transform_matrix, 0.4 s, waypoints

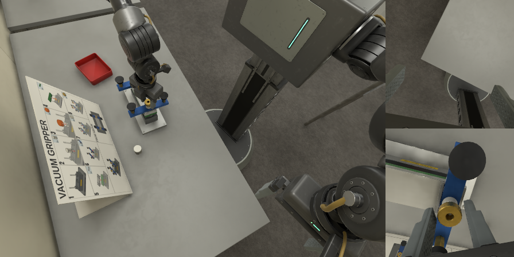R 476 -175 148, 0 0 -100, -20 98 0, 37. L 533 342 434, 0 0 -100, 0 -100 0, 110. Base. Camera 714 206 840, -38 -25 -89, -73 67 12
right matrix: -0.979 -0.202 0.002 0.476 -0.202 0.979 -0.002 -0.175 -0.001 -0.002 -1.000 0.148; gripper: 0.037
left matrix: 1.000 0.000 0.000 0.533 0.000 -1.000 -0.001 0.342 0.000 0.001 -1.000 0.434; gripper: 0.110
base: 0.000 0.000 0.000

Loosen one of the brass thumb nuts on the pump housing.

right matrix: -0.859 -0.512 0.002 0.476 -0.512 0.859 -0.001 -0.175 -0.001 -0.002 -1.000 0.148; gripper: 0.020
